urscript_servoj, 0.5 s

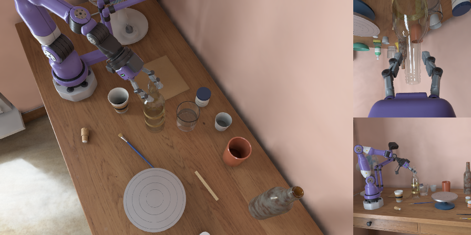R joints -33 -18 130 0 21 0, 290 190 976, 62 40 -68, -54 84 0, 46. Camera 657 28 1605, -38 25 -89, 48 88 5
servoj([-0.5780, -0.3171, 2.2619, -0.0011, 0.3672, 0.0050])
rq_move(112)

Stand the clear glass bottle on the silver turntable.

rq_move(245)
